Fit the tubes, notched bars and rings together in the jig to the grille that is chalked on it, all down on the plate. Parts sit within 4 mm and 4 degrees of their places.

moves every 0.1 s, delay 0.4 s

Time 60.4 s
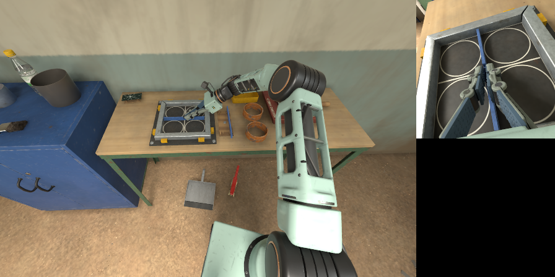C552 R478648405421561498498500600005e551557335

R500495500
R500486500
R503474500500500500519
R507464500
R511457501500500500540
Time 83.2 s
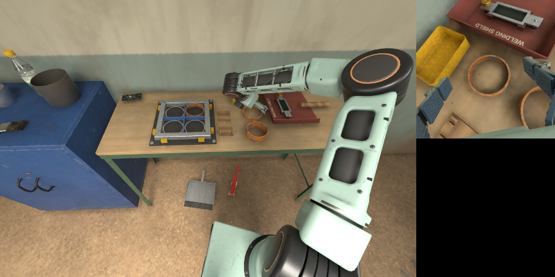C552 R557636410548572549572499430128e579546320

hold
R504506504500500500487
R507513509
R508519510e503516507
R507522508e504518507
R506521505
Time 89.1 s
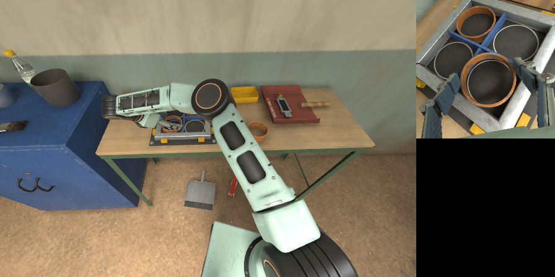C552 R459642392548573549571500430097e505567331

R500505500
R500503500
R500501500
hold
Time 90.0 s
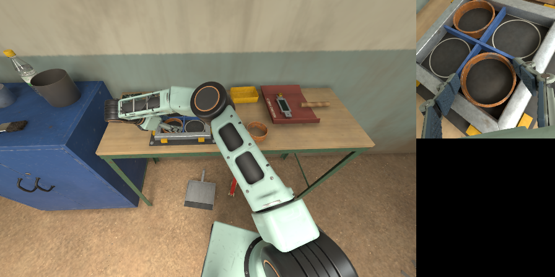C552 R459646392548573549571500430097e504569332

R499496500
R499486500
R499474498e504488499
R498464496e504484497
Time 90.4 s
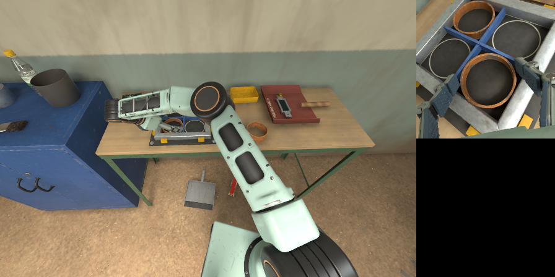C552 R459646392548573549571500430105e504569332

R508464494500499499503e513477498
R527475492501497499500e530473503
R543486493502497498503e544473505
R550493493501497498500e547476504
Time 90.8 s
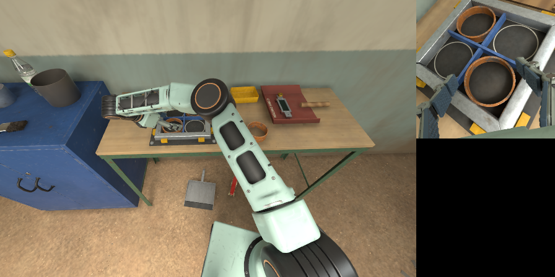C552 R458640391548573549571500430106e505566331

R551497492501497498500e548478501
R552499492502496498500e547480497
R552499493502496498505e546480493
R552498493501497498500e544480490
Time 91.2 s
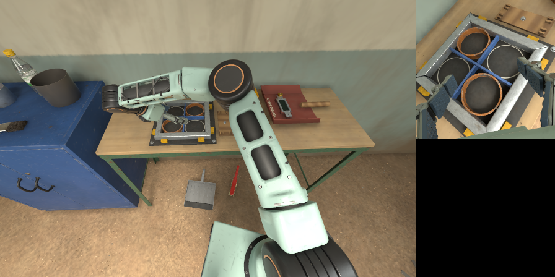C552 R468629388547571552574500433110e517555332

R552497493501497498503e543481488
R551498492501497499500e543482485
R551498493502497499500e541483482
R552498493502497498500e540483478
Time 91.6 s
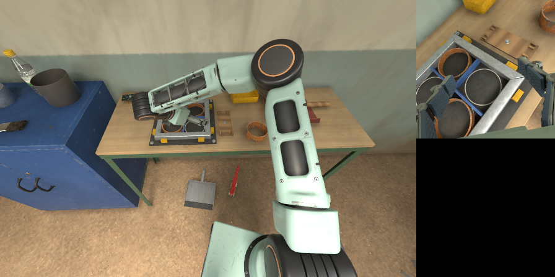C552 R491627384545568558578500438115e538545330

R551498492502497498505e539484475
R550498492502497498500e538485472
R551498493502497498500e537485469
R551497493502496498500e536485465
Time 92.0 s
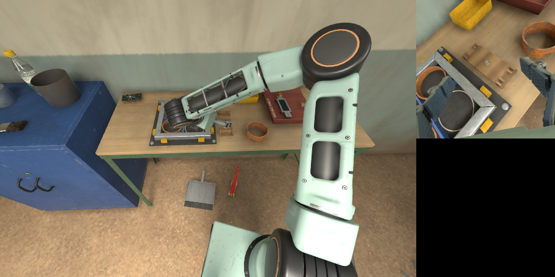C552 R514627380543565562582501443118e557537323

R547500493502496499504e532489467
R541507494501497499500e527496475
R529512496501499499500e518504489
R515516498e510510503
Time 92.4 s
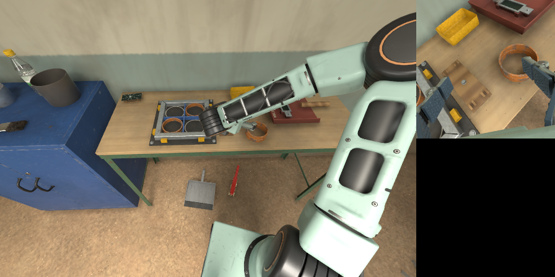C552 R536626376541562567585500448123e574529310

R505513500e504510508
R501506501
hold
hold
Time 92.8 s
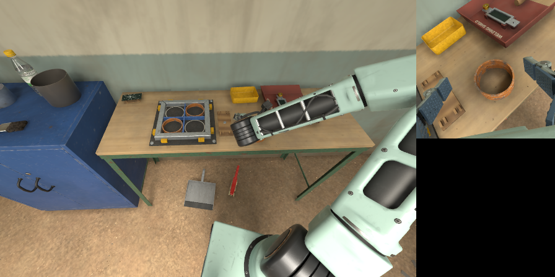C552 R554628373538560570588500452127e586528299

R503506506500500500488
R506512512
R507519514
R507523513
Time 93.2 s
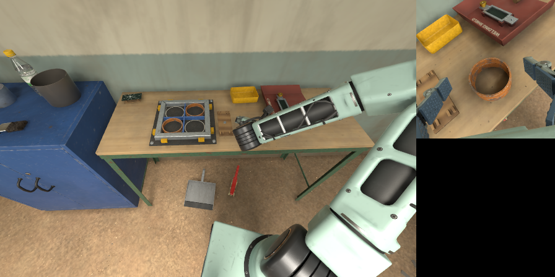C552 R555632373539560570587500452127e588530301

R504521508e505521514
R502516503e504517510
R501509500
hold
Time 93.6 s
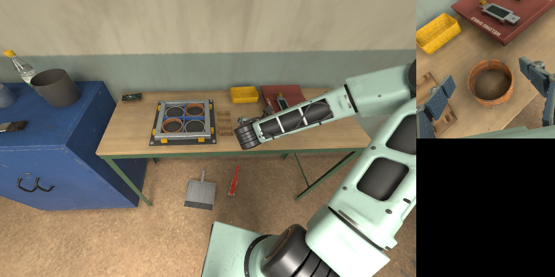C552 R558637377539560570587500451115e589535304

hold
R499500500500500499474
hold
R500500500
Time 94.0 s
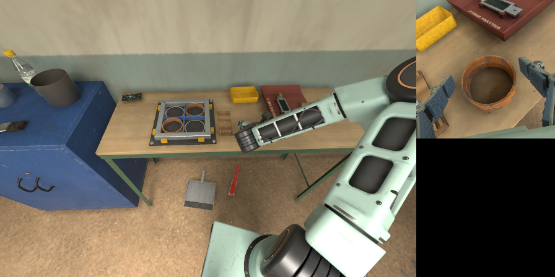C552 R559644379539560570587500451115e591542309

hold
hold
hold
hold
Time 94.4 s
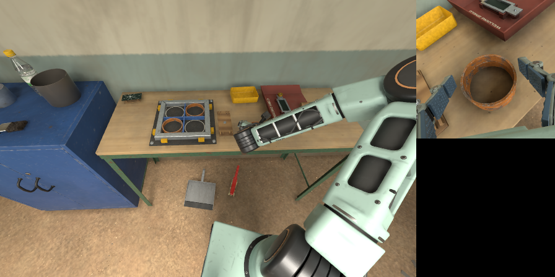C552 R559644379539559570587499452109e590542309

hold
R499490498
R497479496
R489470493500498501500e495475482
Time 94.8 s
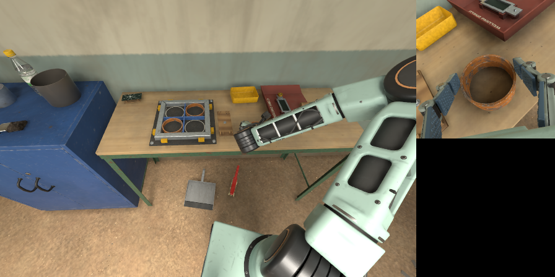C552 R559644379539559570587499451098e590542309

R479470493500495501500e493476483
R466480504500489500500e491487494
R455493516500483499500e491500507
R452500521501481500500e492506512
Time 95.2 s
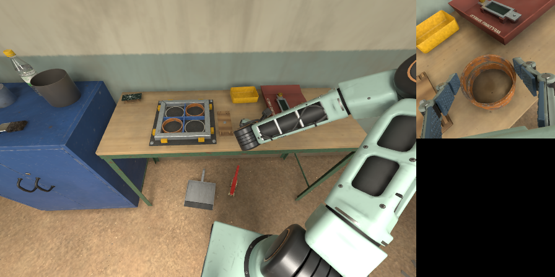C552 R558638378539560570588499452098e589537307

R451500520501481501500e493507512
R451499520500481500500e494508512
R451500520500481500500e494508512
R450500520500480501500e495509511
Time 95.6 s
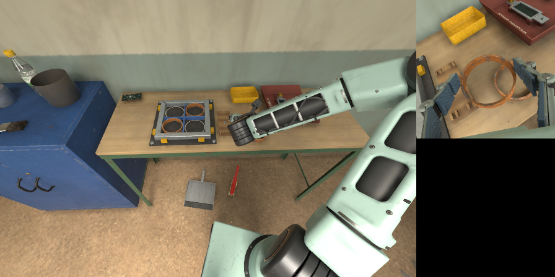C552 R542631382525560576595499469098e586532304

R451500520500481501500e494510512
R452499520501481500500e492510513
R451500520501480500500e490510514
R451500520500481500500e489510514
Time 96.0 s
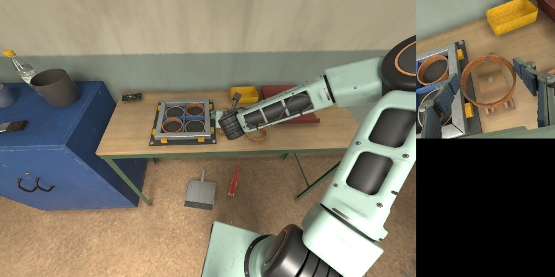C552 R520632391503560580600499498098e582535310

R451500519500481500500e486510514
R451500519500481501500
R451499519500481501500
R452499520501481500500
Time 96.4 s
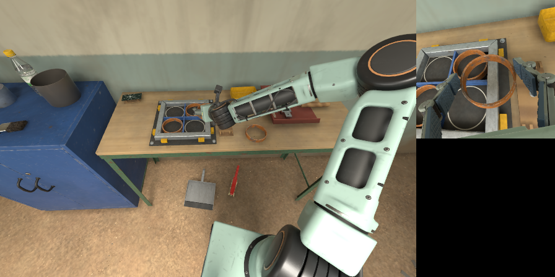C552 R499632400480560578596499526098e578539316

R452501519501481500500
R457506517500483500500
R466512514500487500500
R479516509501492500500
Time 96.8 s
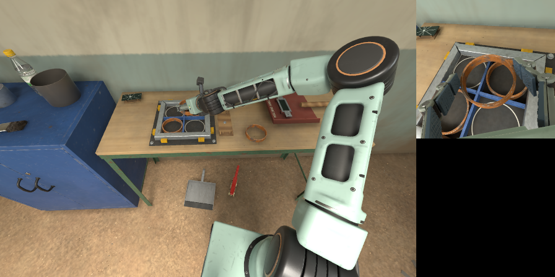C552 R477631409458560568585499553098e570542322

R493517503
R500510501500500501500
R501503500
hold
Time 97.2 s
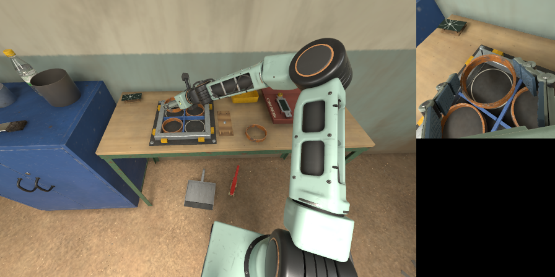C552 R460635416444560557570499571098e556545328

R500500500
hold
R501502500
R501504499
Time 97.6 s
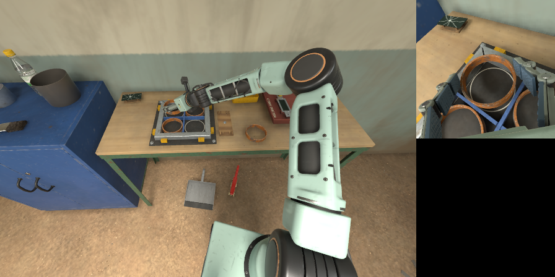C552 R459639417443559556570499572098e556550331

R501505500
R500504501
R500504501
R500505500
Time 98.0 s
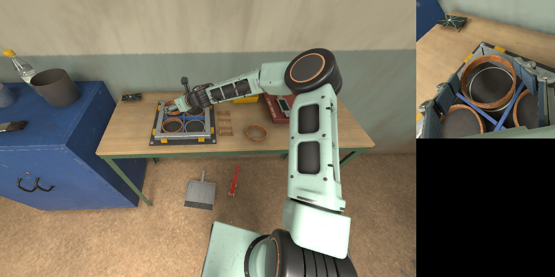C552 R459639417443560556570499572098e556551331

R500505500
R500505500
R500504500
R501504500
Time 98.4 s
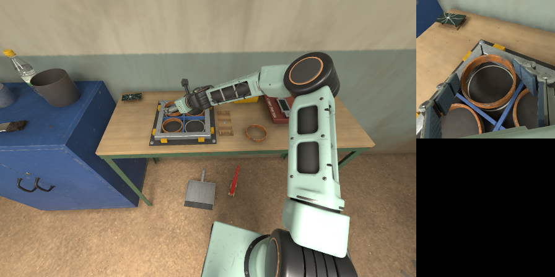C552 R459642417443560556570499572098e557553332

R501505500
R500505500
R499504500
R500504499
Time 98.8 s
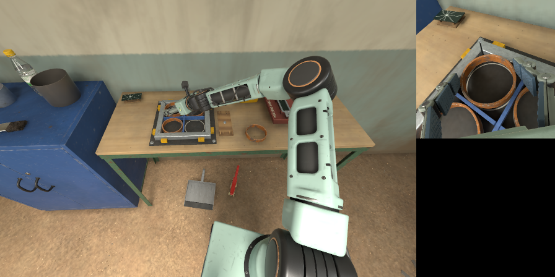C552 R459644417443560556570499572098e557555333

hold
R500501500
hold
hold
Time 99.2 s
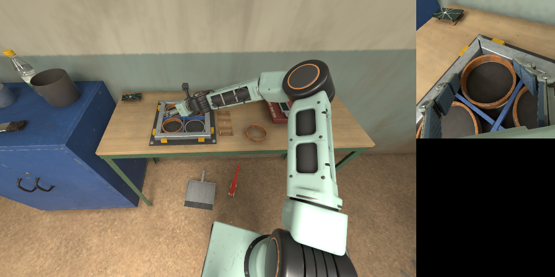C552 R459646417443560556570499572098e558558334

R500501500499500500510
R500501500499500500507
hold
hold
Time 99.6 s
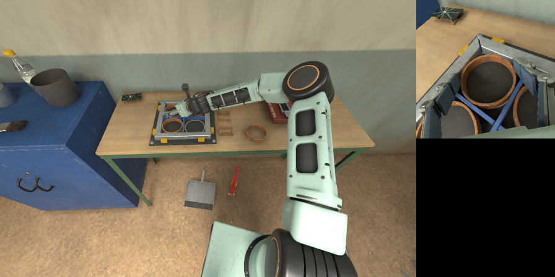C552 R459647417443559557570499572098e558559334

R500495500
R500486500
R501474498
R504464496
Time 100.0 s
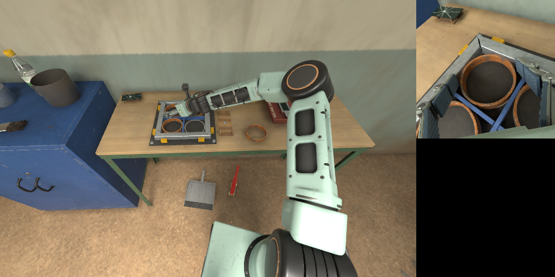C552 R459647417443560556570499572105e558558334

R515465492500500500503
R530475487499502499500
R541486484499503499500
R546495483499503498500
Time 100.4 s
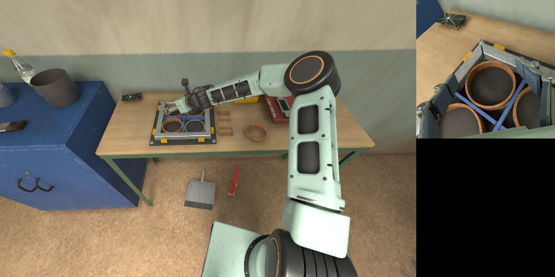C552 R460639417443560556570500572105e557552332

R549500482498503498504
R548501482498503498500
R548501482498503498500
R549501482498503499500
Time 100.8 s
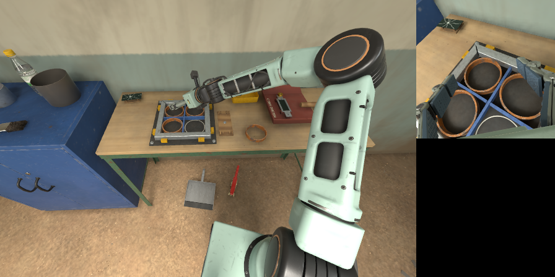C552 R473629410446561558572499569108e563539323

R548501482498503499504
R547500483498503498500
R548501483497503498500
R548501482497503498500
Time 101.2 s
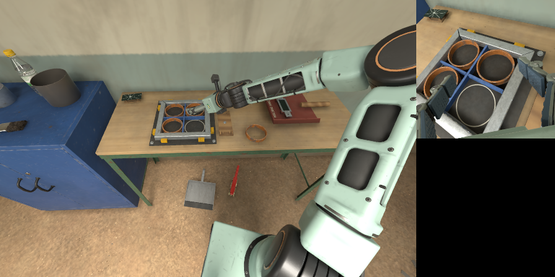C552 R492629403450564559575499566112e577534312

R548501482498503498504
R548500482498504499500
R548500482498504499500
R548501482498503498503
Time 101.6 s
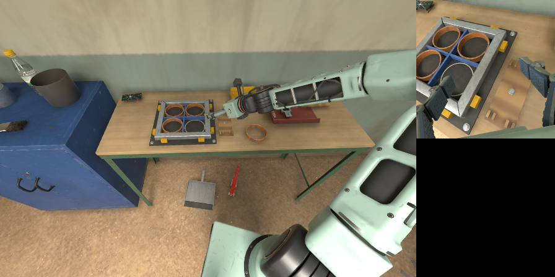C552 R516630393455567559579499562116e588529299

R549501482498503498505
R548500483498503498500
R544503484498503498500
R537510486498503499500
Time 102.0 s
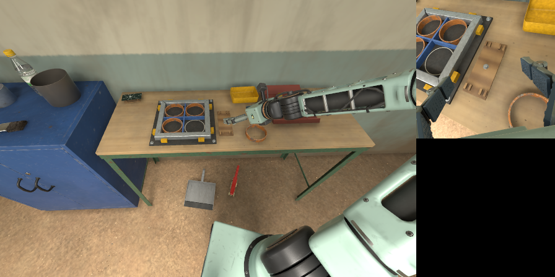C552 R537630385459570559582499557122e594525285

R527515490498502499500e504502496
R513516496e505505504
R503513499e506507505
hold
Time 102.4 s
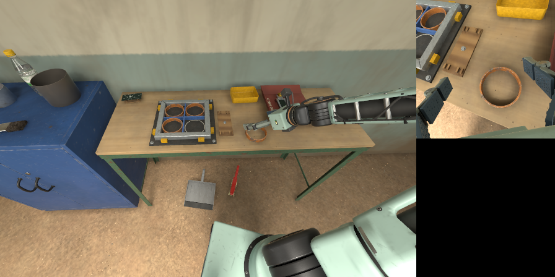C552 R557631377464572559585499553125e595521274

R500501500
hold
hold
R497506505500501500490
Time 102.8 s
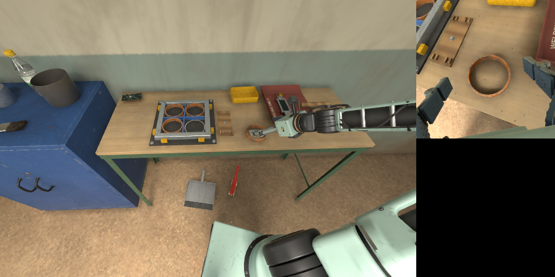C552 R562637374465573559585499552125e599524273

R494513510
R493519511
R493522509500501500500
R496521505
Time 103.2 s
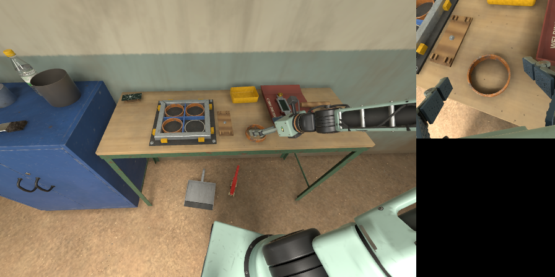C552 R562637375465573559585499552125e599524274

R498516502
R500508500
hold
hold
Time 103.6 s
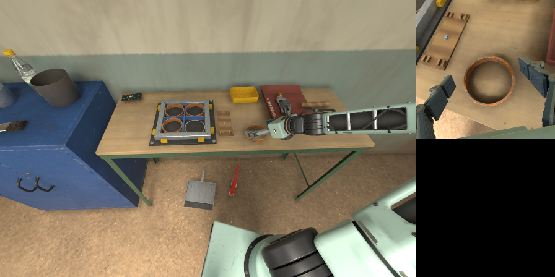C552 R559646379466573559586499551115e604532280

R500500500500500500474
hold
hold
hold
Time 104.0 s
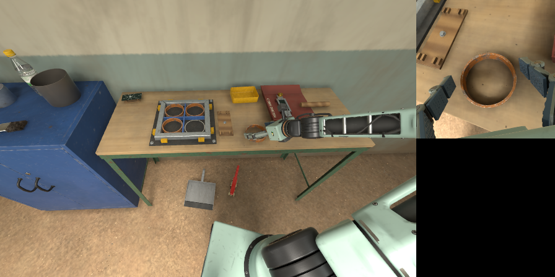C552 R559649380466573559586499551115e607537281

hold
hold
hold
hold
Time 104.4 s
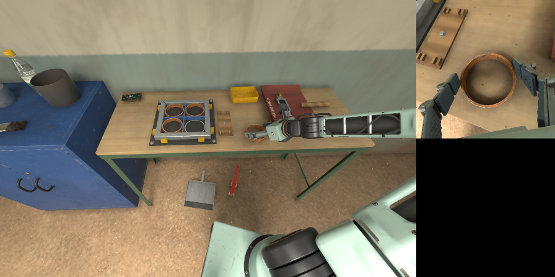C552 R559649380466573559586499551098e607537281

R501491499
R502480497
R503468493
R500462491500499500500
R482470496500497500500
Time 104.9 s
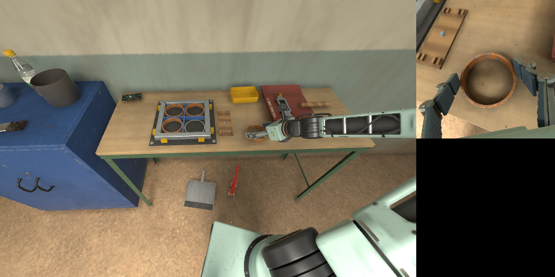C552 R559649379466573559586499551098e607537281

R462484503500496500500
R451494508500495500500
R448497509500495501500
R448499510500495501500
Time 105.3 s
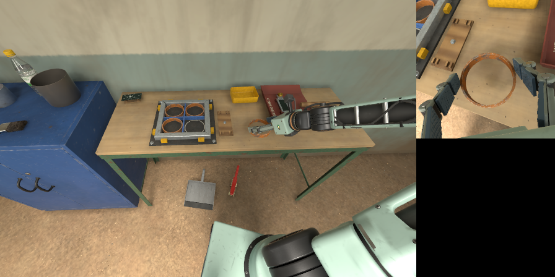C552 R559635377466573559586499552098e598524276

R448499510500495501500
R450499509501495500500
R449498509501495500500
R449498510500495500500
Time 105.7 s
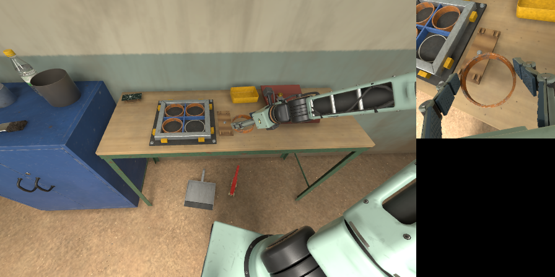C552 R538632380461573556582499558098e590520282

R450499509500494500500
R450498509501494500500
R450499509500495500500
R456506508500496500500
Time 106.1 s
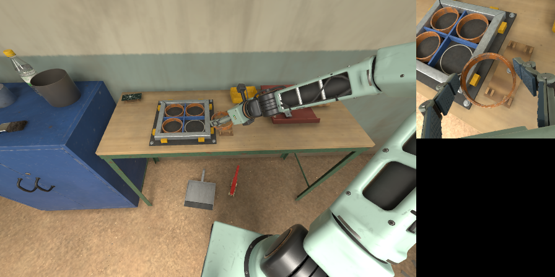C552 R515632385457573553577499564098e583522294

R465512506501497500500
R481516504
R493515502500499501500
R499509500
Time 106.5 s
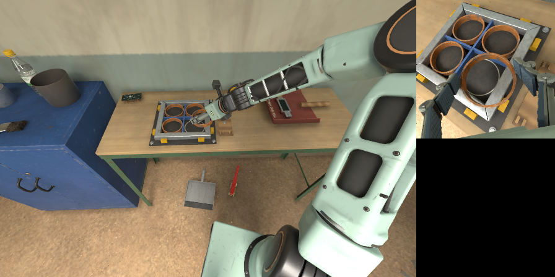C552 R493632390453573549571499570098e569521305

hold
hold
hold
hold
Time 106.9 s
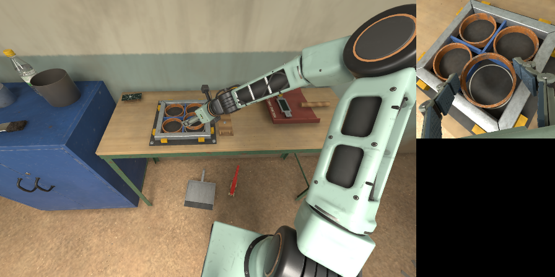C552 R486639392451573548570499572098e567529313

hold
hold
R500500499
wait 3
R500500500
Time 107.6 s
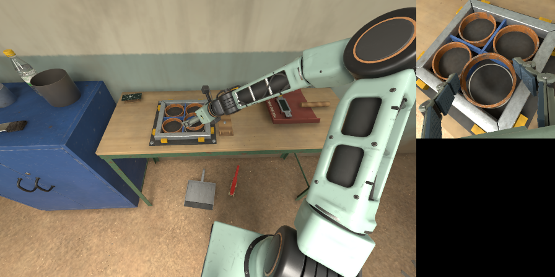C552 R486639391451573548570499572098e568530314

R500503500
R500505500
R500504500
R501504499
R501505499500500499500
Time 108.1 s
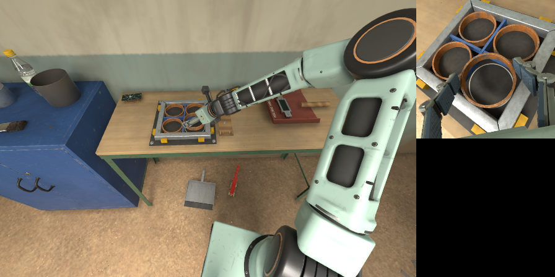C552 R486639391451573548570499572098e568530314

R501505499
R500505500
R500505500
R500505500
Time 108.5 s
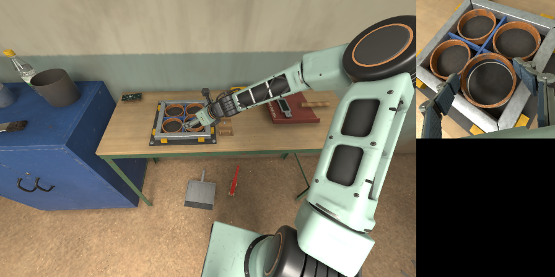C552 R486642391451573548570499572098e570533315

R500504500
R500504500
R500505500
R500505500
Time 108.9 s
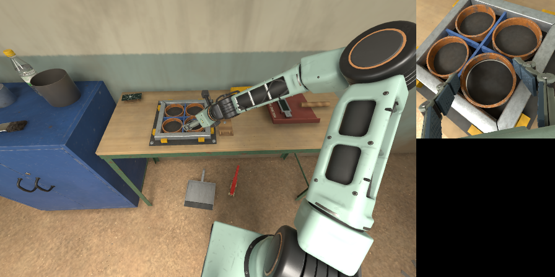C552 R486644391452573548570499572098e570535317

R501503500
hold
hold
hold
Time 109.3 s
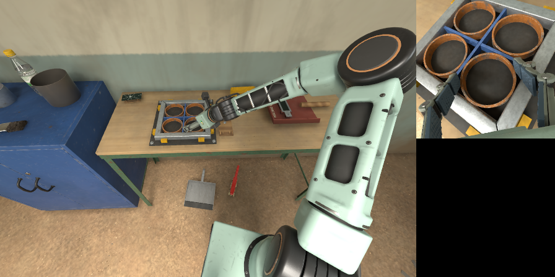C552 R486646391452573548570499572098e572537318

R500501500500500500510
R500501500500500500507
hold
hold
R501496499
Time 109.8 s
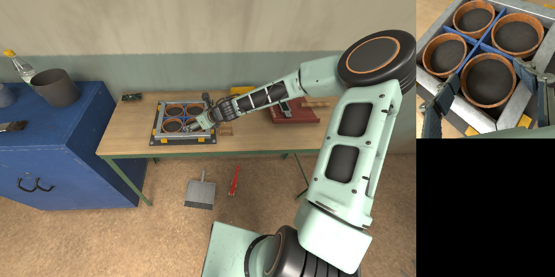C552 R486647391452573548570499572098e572538318

R501488500
R503478497
R506471493
R513467488
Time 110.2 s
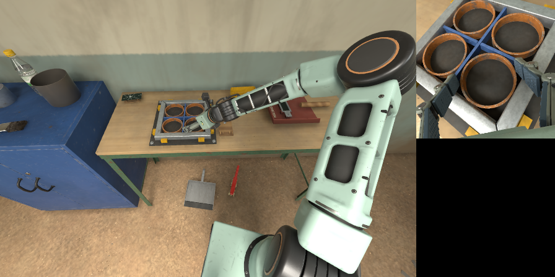C552 R486647391451573548570499572105e572539319

R519465483
R520467481
R518471483
R514478487
